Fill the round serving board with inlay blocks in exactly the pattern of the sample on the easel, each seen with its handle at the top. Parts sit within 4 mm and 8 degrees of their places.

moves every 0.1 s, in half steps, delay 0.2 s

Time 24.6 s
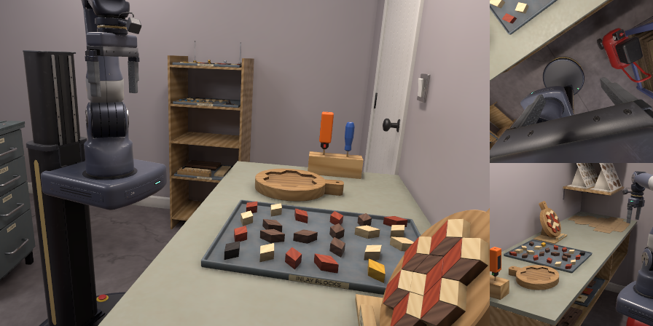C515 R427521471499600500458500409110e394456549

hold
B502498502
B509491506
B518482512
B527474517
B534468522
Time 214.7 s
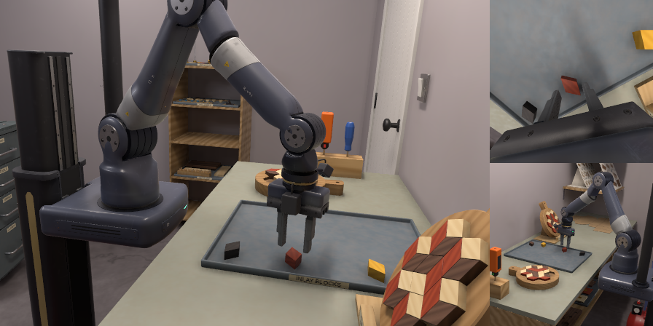C515 R528592423500600500587500450043e477473455

R500508500
hold
hold
R497500500500500500460
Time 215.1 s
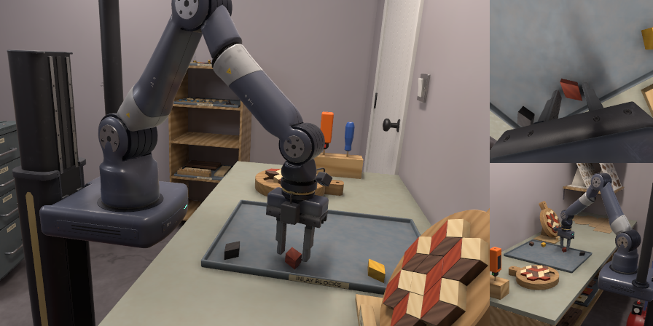C515 R529594423500600500587500450043e478474454

R497500500500500500460
R498500501500500500460
hold
hold
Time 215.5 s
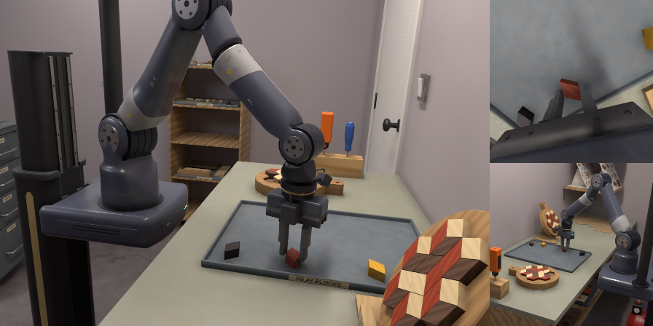C515 R528595423500600500587500450028e478474454

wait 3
R499486498
R498470501500502500500
R499454506500508500500
R498444514500514500500
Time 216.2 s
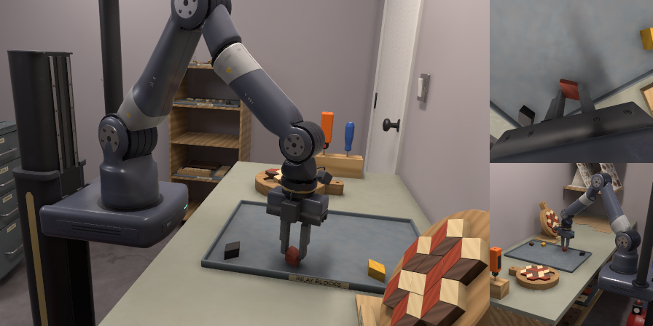C515 R529593423500600500587500450027e478474454

R496446542500520500500
R494456573500526500500
R496470594500528500500
R495484602503528500500
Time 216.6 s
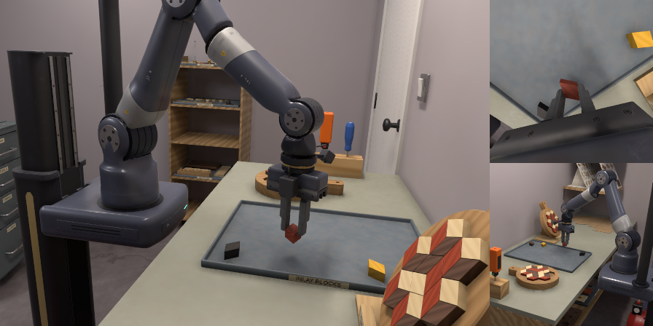C515 R528581432500600500578500437027e471467462

R495494602503526500500
R495498602502528499500
R493498603500528500500
R493498603501528502500
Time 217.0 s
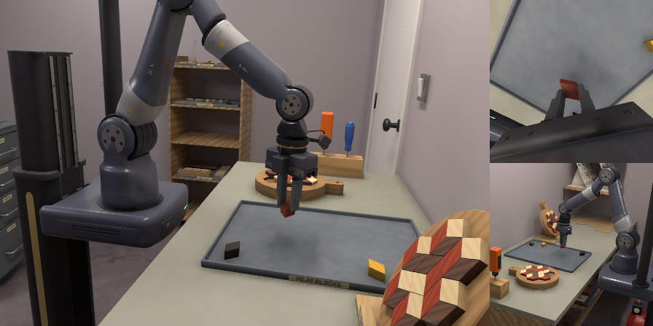C515 R528579452500600500565500424027e467464470

R496500604503528500500
R495500602503528500500
R495498602502528499500
R494498605502528499500
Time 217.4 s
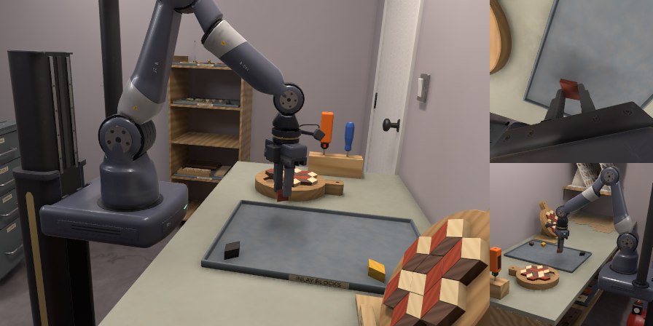C515 R527578477500600500545500411027e465462481

R494500601503526500500
R496500601501528502500
R496500604501528502500
R496500601503528500500
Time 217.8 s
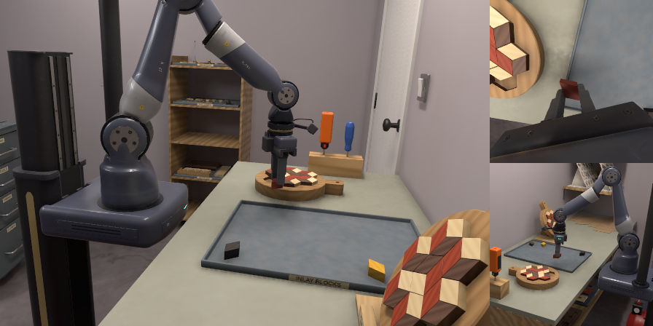C515 R527578497500600500528500404027e464462487

R495500602502528499500
R495500600502526499500
R495502590501528502500
R496504577501528502500
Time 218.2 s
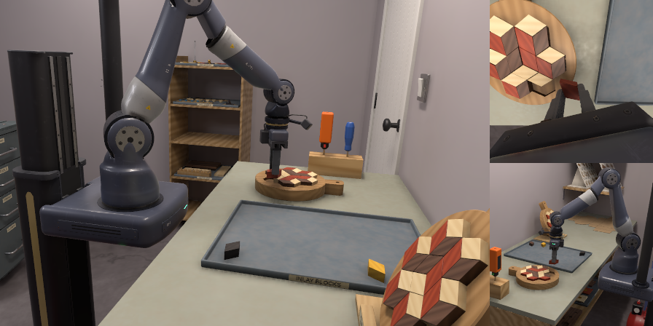C515 R526579523500600500505500400027e466464498

R499506560502524499500
R497506544502520499500
R499506526503514500500
R499506513501508502500
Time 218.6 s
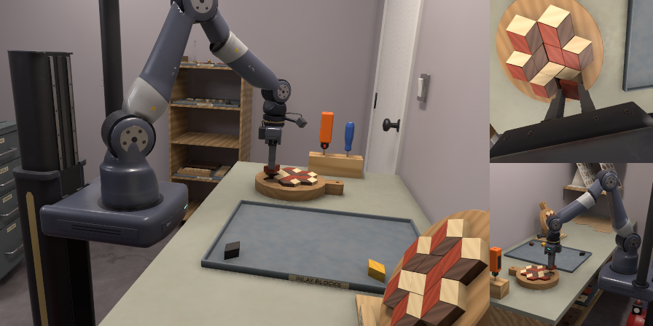C515 R526580537500600500487500401027e469466505

R500502503500504500500
hold
hold
hold
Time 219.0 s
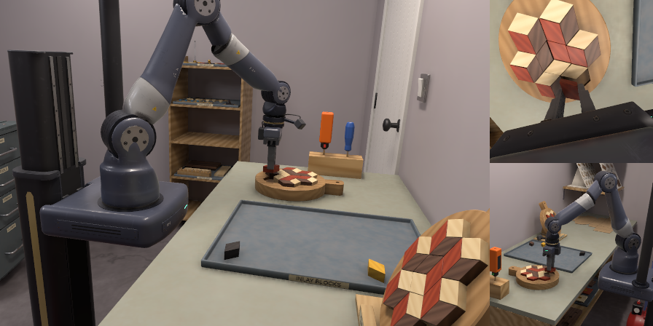C515 R526581539500600500483500402027e470467506

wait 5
R499504498
R499510498
R499514498
R499516498
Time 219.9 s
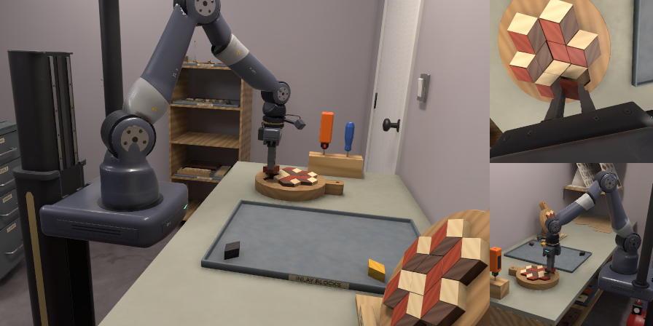C515 R526582539500600500483500402027e470467506

R502514499
R504510499
R503508498
R500510497500500500510
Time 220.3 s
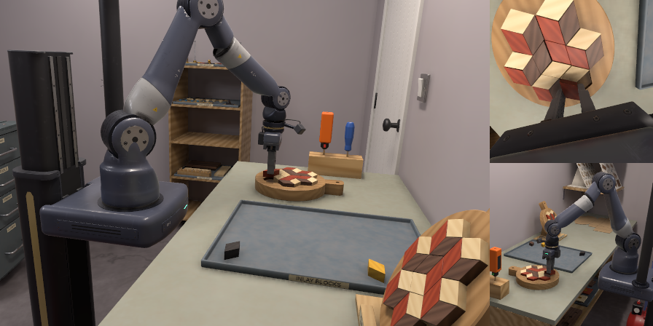C515 R526585539500600500483500402027e472469507

R499506498500500500504
R499502498
hold
hold
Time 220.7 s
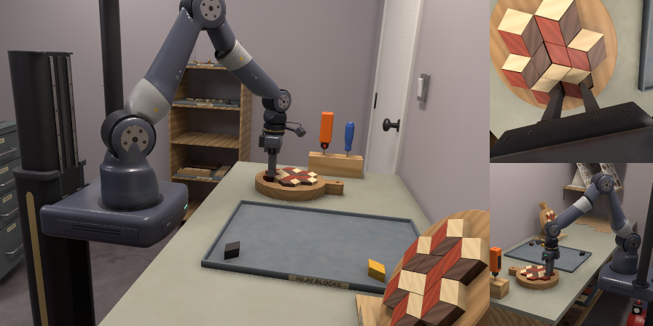C515 R527587539500600500483500402032e473470508

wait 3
R499486496
R501474492500500500512
R512474472502502499500
R525482450502504499500
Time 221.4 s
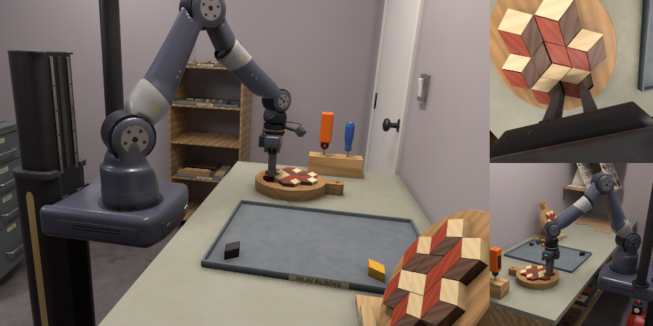C515 R527585538500600500483500402032e472469507

R536488427499508498500
R544494414499510498500
R547498407499510498500
R549498403499508498500
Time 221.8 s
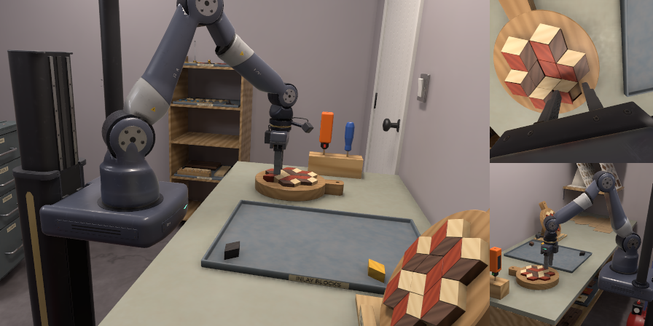C515 R532582529501600500479500402043e472468502

R548498406499508498500
R548498406499510498500
R547500405499510498500
R549500403499510498500
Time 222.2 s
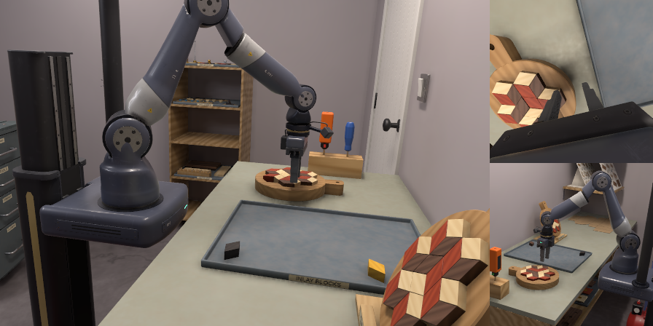C515 R543582506501600500472500404043e479469491

R550498405498510497500
R548498406498508497500
R549498403499508498500
R547500405499510498500
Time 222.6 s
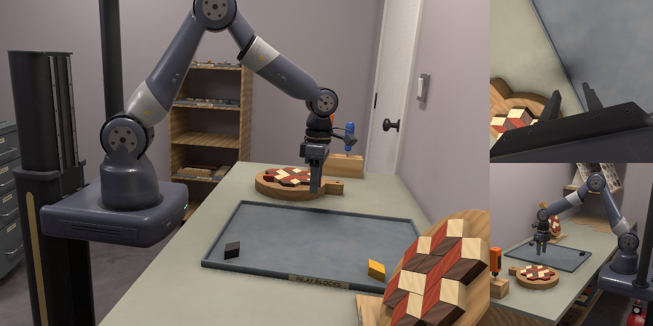C515 R554582485502600499465500406043e485473483

R549500403499510498500
R548498406499510498500
R548498406498510497500
R547498405498508497500
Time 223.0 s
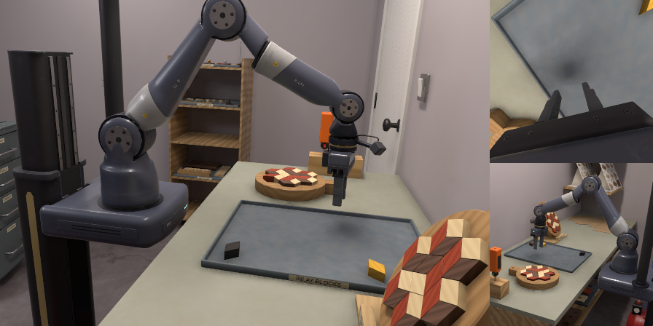C515 R563582466503600499459500409043e490478476

R549500403499508498500
R548500406499510498500
R548504406498510497500
R547506407498508497500
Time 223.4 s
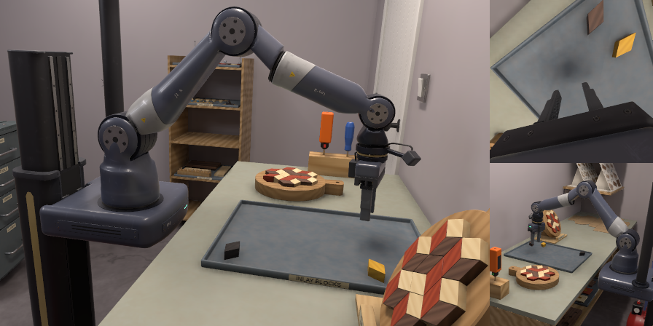C515 R575582443504600498452500412043e499489463

R541510416499508498500
R534514431499510498500
R527518449499508498500
R519520464500506497500
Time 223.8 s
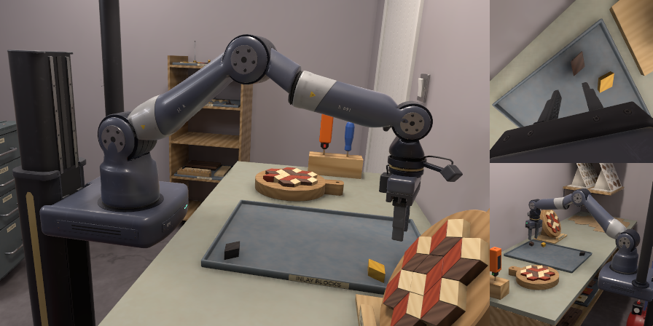C515 R585584423504600497446500416043e506504454

R508518480500506497500
R501512492499504498500
R500506500
hold
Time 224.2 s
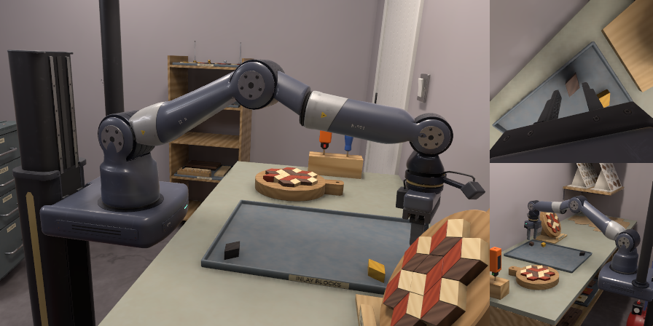C515 R588588417505600497442501419043e508511451

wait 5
R498498501
hold
R497498502
hold
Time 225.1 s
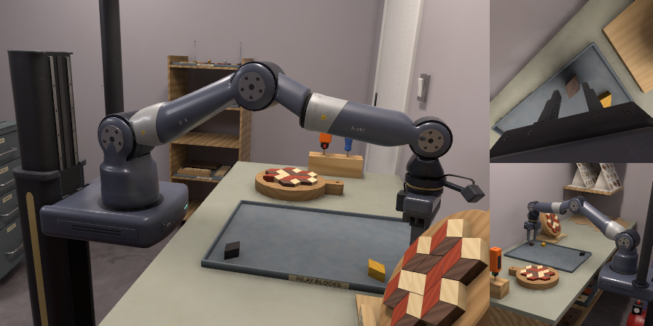C515 R588589417505600496442500419043e509511451

R498498501
R497500500
R494514499
R493528497500502500500
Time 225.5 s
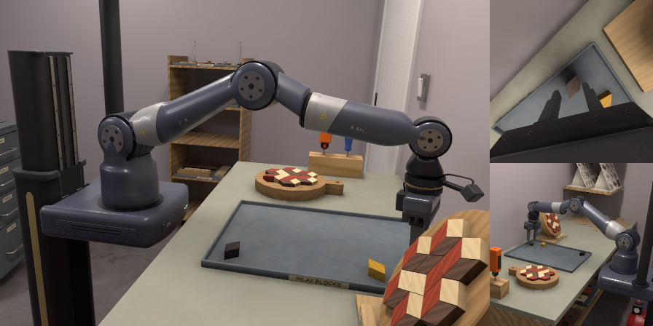C515 R588589417505600496442500419043e509511451

R494528499
R494520499
R497508500
hold
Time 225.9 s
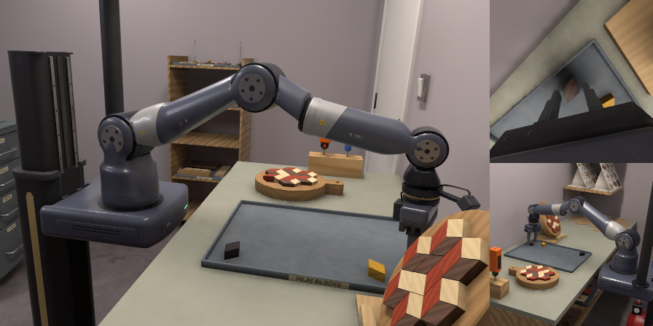C515 R587594417505600496441500419043e509512451

hold
R498498501500500500460
R498498501500500500460
R498498501499500498460
R497500500499500498466
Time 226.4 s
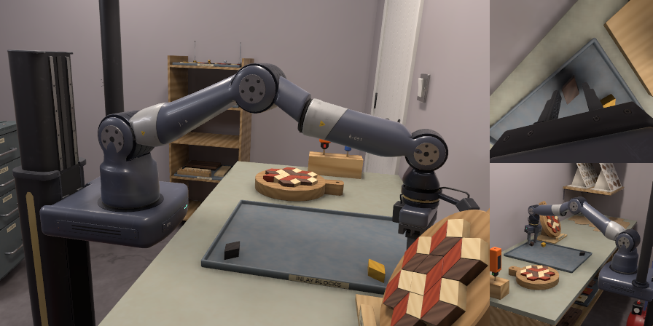C515 R587595417505600496441500419038e509512451

R497498500500500500500
hold
hold
hold
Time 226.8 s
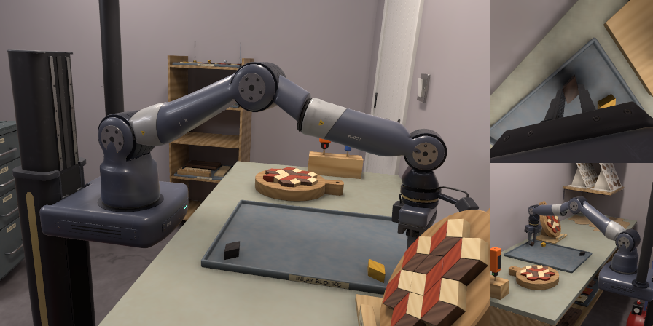C515 R587595417506600496441500419027e509512451

R498484501
R498470501
R496452505500498500500
R492442513500494500500
R475444540500492500500
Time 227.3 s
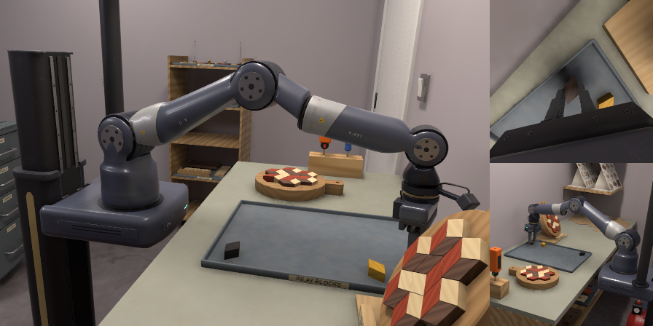C515 R587591417505600496441500419027e508509451

R459454566500492500500
R449468583500492500500
R447482590501490502500
R445492591501490502500
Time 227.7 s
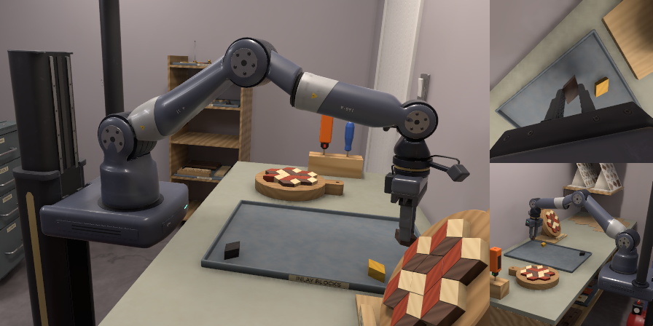C515 R583581425506600496445500416027e503498456

R445496591500490500500
R446498593500490500500
R446498593501490502500
R445498591503492500500
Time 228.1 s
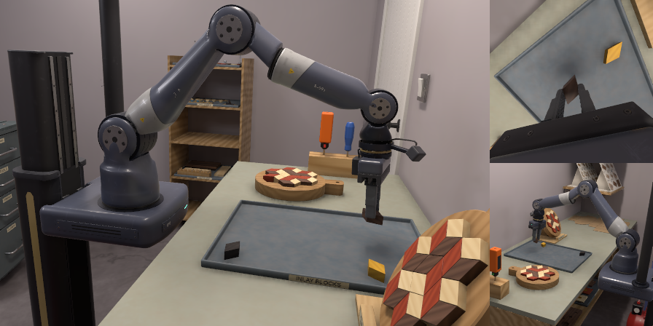C515 R571578448506600496453500412027e492480469

R443498593502492499500
R445498591500490500500
R445498591501490502500
R447498590501490502500
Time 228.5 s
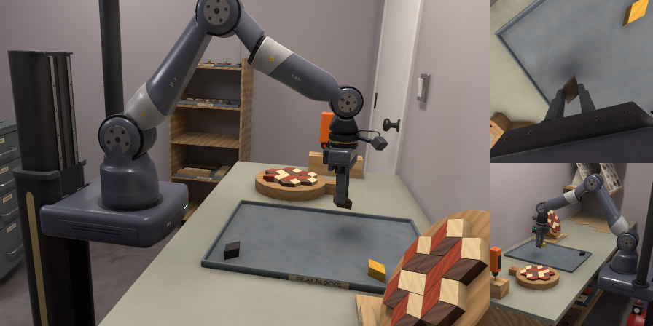C515 R559578468507600497459500409027e483472478

R446498593500490500500
R445498591500490500500
R447498590503492500500
R445500591503490500500
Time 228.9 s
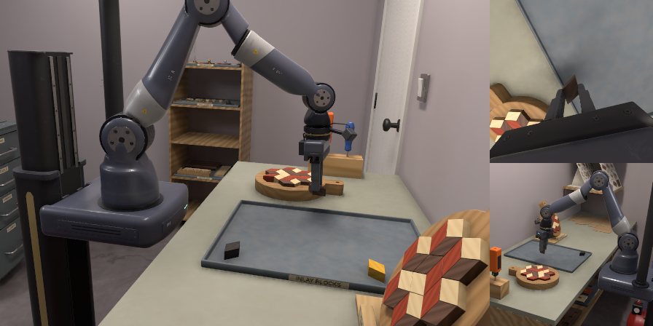C515 R550578486507600497465500406027e478468485

R447500590501490502500
R447500590501490502500
R448500589500490500500
R453502578502492499500
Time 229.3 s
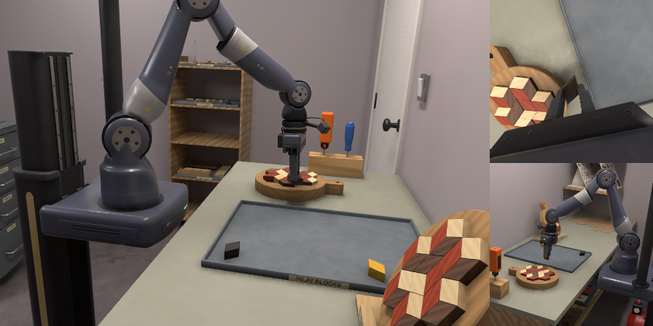C515 R538578507507600498472500404027e471465493

R460502568503492500500
R469504549501492502500
R477506536500492500500
R485506523
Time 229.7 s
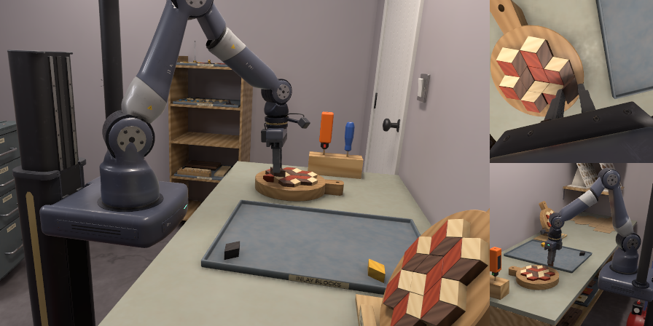C515 R528579525507600499479500402027e466464499

R491506511
R498504504501498502500
R500500500
hold
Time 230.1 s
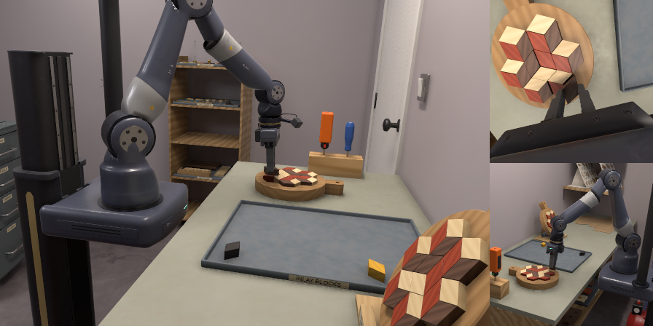C515 R525581531507600499482500402027e466464502

hold
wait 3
R499500496
hold
hold
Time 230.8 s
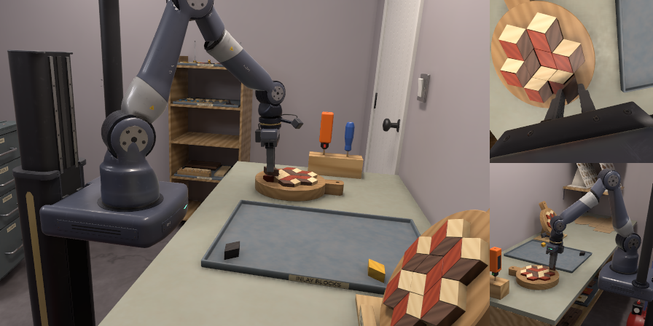C515 R525581531506600499483500401027e466464502

hold
R499502498
R497508500500500497500
R496514498
R498518497
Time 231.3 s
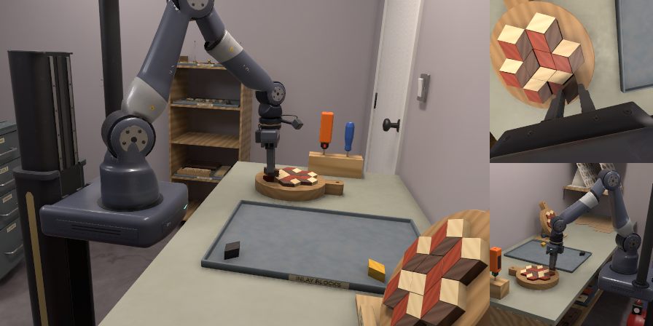C515 R525581531507600499483500401027e466465502

R500514503
R500510507
R501508504
R500510500500500500510
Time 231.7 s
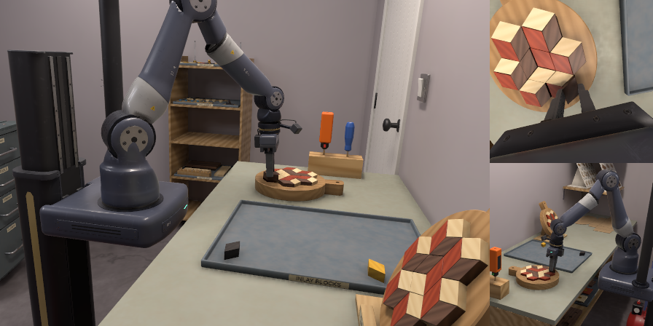C515 R525585531507600499483500401027e468466503

R499506498500500500504
hold
hold
hold
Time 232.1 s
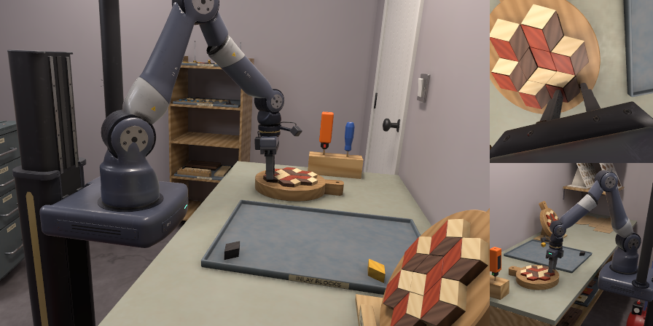C515 R525587532507600499483500401031e469466504

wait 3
R499488498
R499474498500500500540
R497458500501500502540
R496444501501500502540
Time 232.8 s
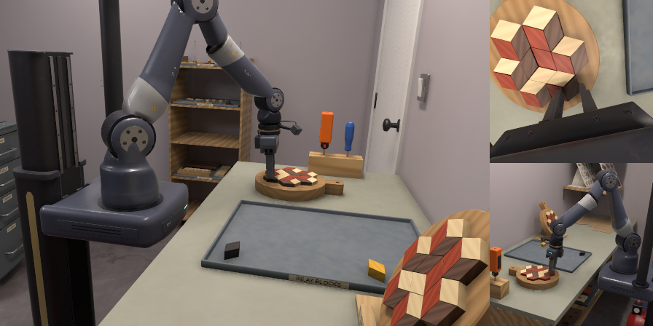C515 R525584532507600499483500401038e468466503

R496428505501500504540
R493418510501500504540
R490412517501500504540
R488414524501500504536
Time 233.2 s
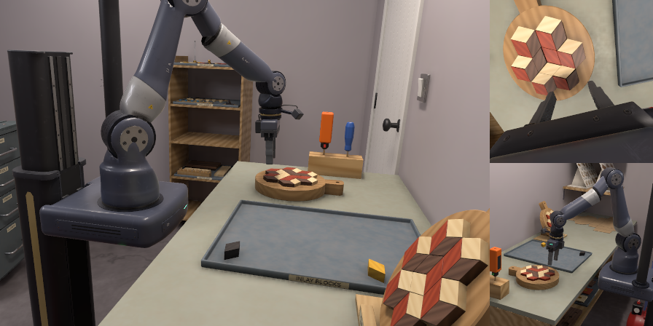C515 R524569533505600500483501401074e460462499

R487430529500500507500
R487446529
R489464525501500504500
R490478517
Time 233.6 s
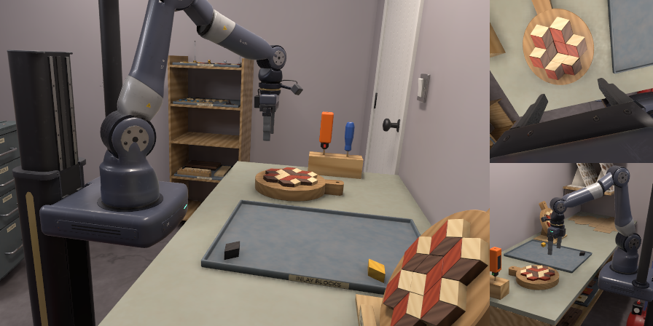C515 R522554540501600500483500401109e455460498

R494490509
hold
hold
hold
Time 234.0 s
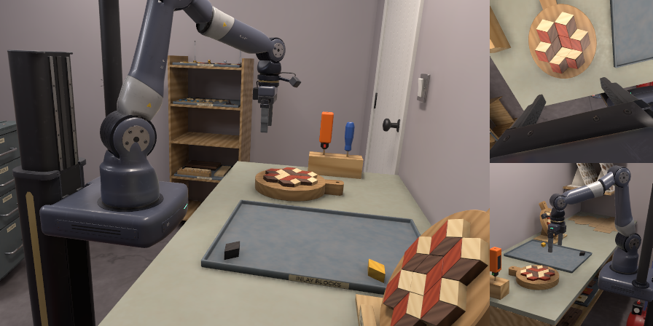C515 R521551542500600500483500402110e455460499

hold
hold
hold
hold
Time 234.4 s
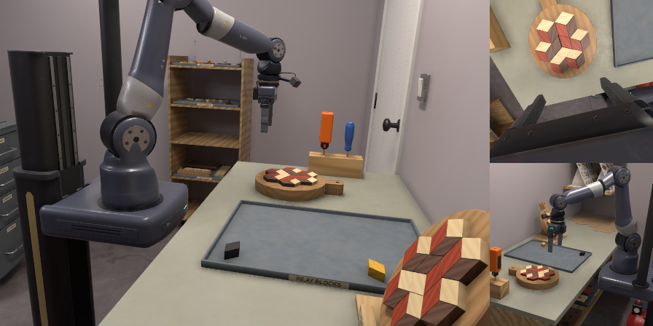C515 R521551542500600500483500402110e455460499

hold
hold
hold
hold
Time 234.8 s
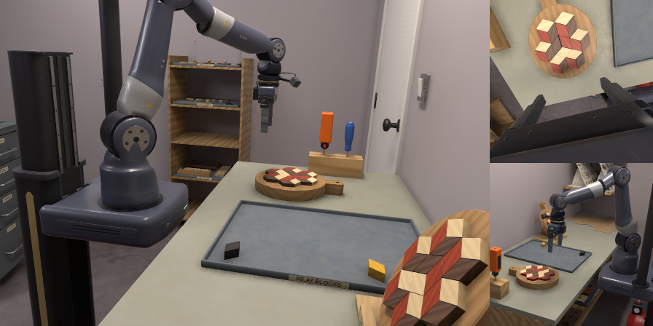C515 R521551542500600500483500402110e455460499

done
